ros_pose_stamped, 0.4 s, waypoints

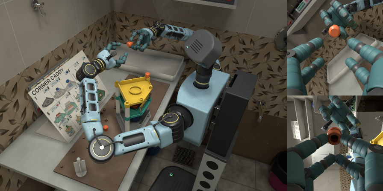R 405 -13 406, 0 100 0, 0 0 -100, 15, tips 19 -16 130, 19 15 130, -19 6 128, -19 -6 128. L 437 65 392, 0 -100 0, -71 0 -71, 36, tips 19 27 131, 19 -26 131, -19 -26 131, -19 26 131. Base. Camera -134 835 904, 38 -68 -63, -85 -52 4
right_pose: {position: {x: 0.4051, y: -0.0134, z: 0.4063}, orientation: {x: -0.706, y: 0.002, z: 0.002, w: 0.708}}
right_gripper: {position: 0.0149}
right_thumb: {thumb_x: 0.0189, thumb_y: -0.0165, thumb_z: 0.1304}
right_index: {index_x: 0.0186, index_y: 0.0146, index_z: 0.1305}
right_middle: {middle_x: -0.0186, middle_y: 0.0065, middle_z: 0.1277}
right_ring: {ring_x: -0.0186, ring_y: -0.0061, ring_z: 0.1278}
left_pose: {position: {x: 0.4373, y: 0.0653, z: 0.3921}, orientation: {x: 0.271, y: -0.654, z: 0.653, w: 0.269}}
left_gripper: {position: 0.0365}
left_thumb: {thumb_x: 0.0186, thumb_y: 0.0266, thumb_z: 0.1308}
left_index: {index_x: 0.0186, index_y: -0.0261, index_z: 0.1315}
left_middle: {middle_x: -0.0186, middle_y: -0.0258, middle_z: 0.1307}
left_ring: {ring_x: -0.0186, ring_y: 0.0261, ring_z: 0.1310}
base: {forward: 0.0000, left: 0.0000, turn_left: 0.000}

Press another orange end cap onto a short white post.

right_pose: {position: {x: 0.4049, y: -0.0131, z: 0.4064}, orientation: {x: -0.706, y: 0.002, z: 0.002, w: 0.708}}
right_gripper: {position: 0.0000}
right_thumb: {thumb_x: 0.0189, thumb_y: -0.0086, thumb_z: 0.1275}
right_index: {index_x: 0.0186, index_y: 0.0013, index_z: 0.1252}
right_middle: {middle_x: -0.0186, middle_y: 0.0022, middle_z: 0.1256}
right_ring: {ring_x: -0.0186, ring_y: -0.0019, ring_z: 0.1257}
left_pose: {position: {x: 0.4382, y: 0.0389, z: 0.3935}, orientation: {x: 0.262, y: -0.648, z: 0.659, w: 0.278}}
left_gripper: {position: 0.0368}
left_thumb: {thumb_x: 0.0186, thumb_y: 0.0271, thumb_z: 0.1306}
left_index: {index_x: 0.0186, index_y: -0.0260, index_z: 0.1315}
left_middle: {middle_x: -0.0186, middle_y: -0.0254, middle_z: 0.1312}
left_ring: {ring_x: -0.0186, ring_y: 0.0258, ring_z: 0.1306}
base: {forward: 0.0000, left: -0.0001, turn_left: 0.000}
